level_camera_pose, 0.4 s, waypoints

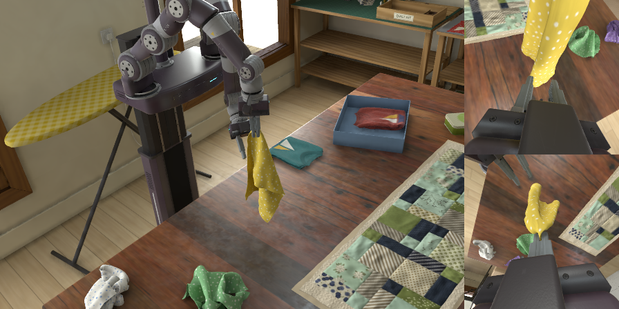R 9 786 1273, 1 100 -1, 100 -1 -4, 3. L -18 957 1400, 20 70 -69, -96 0 -28, 32. Base. Camera 1214, -5 56 83, 100 9 0
R502697568501600499600499496003 L496739600520570431404500472032 B500500500

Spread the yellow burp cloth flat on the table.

R503697568501600500598499520000 L492740597518564425403500477029
